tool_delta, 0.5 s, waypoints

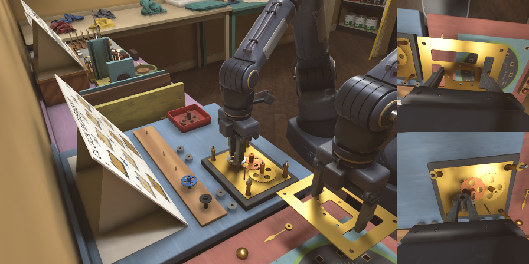R 75 497 639, 0 100 0, 49 0 -87, 20. L 240 449 400, 0 100 0, 50 0 -87, 88. Base. Camera 553, -3 55 83, 100 5 0

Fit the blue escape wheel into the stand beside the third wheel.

R500499474 L500500499500500500490 B500500500
